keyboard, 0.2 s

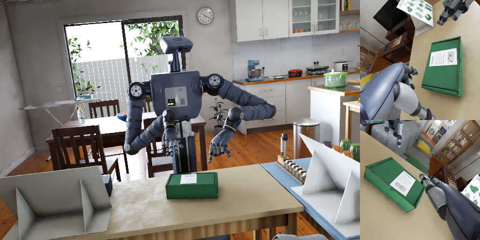R -73 502 1482, 1 99 -11, 0 -11 -99, 30, tips 56 104 74, 27 144 97, 5 153 102, -17 142 101, -39 123 85. L 140 490 1329, -1 100 0, 85 0 52, 71, tips 15 12 123, 15 -105 124, 6 -43 74, -10 -40 66, -21 -39 60. Base. Camera 659, -2 21 98, 100 9 0

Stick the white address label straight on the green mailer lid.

esc
